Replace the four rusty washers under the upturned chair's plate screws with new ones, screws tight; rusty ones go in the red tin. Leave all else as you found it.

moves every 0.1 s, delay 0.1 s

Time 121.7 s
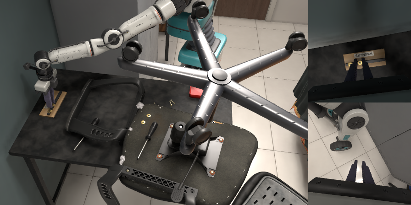C546 R577851713475596485428492569018e604714739 L385772508491600501516500599018e460696535

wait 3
L500501500
L500498500
L500493500
L500486500
L501480500
L500475500
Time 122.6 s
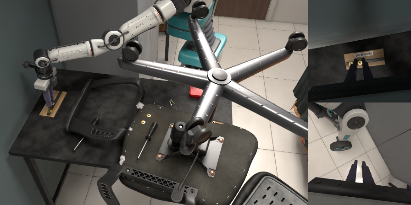C546 R577851713475596485428492569018e604714739 L385767508491600501516500599018e461697533

L501471500
L502467500
L508469500
L517474501
L522483502
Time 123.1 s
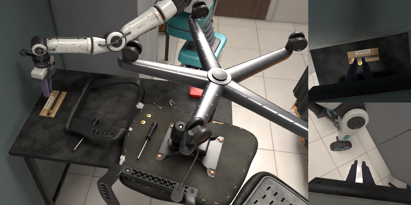C546 R577851713475596485428492569018e604714739 L387751508491600501516500599018e466698528

L521493502
L515499501
L507501501
hold
L500500500
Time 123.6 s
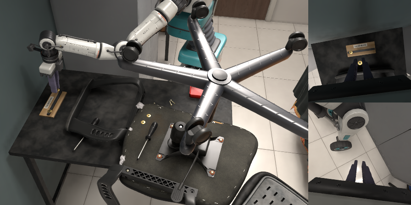C546 R577851713475596485428492569018e604714739 L395748509491600501516500599018e471702523

hold
B500500505
B500500518
L501500499 B500500535
R499500500 B500500550
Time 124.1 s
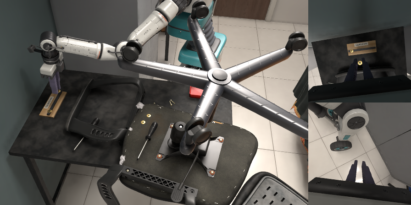C546 R574851713476596484426492567018e597714741 L399748503492600501513500599018e477702518

L501500498 B500500559
L501500499500499500500 B500500560
B500500554
B500500542
L499500501 B500500526
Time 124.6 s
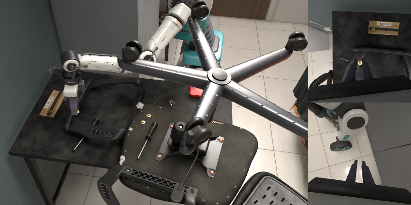C546 R555851714479596480414492551018e575714745 L426748473491600499492500600018e497702505

hold
R501500500 L498500501
L499500501
hold
hold
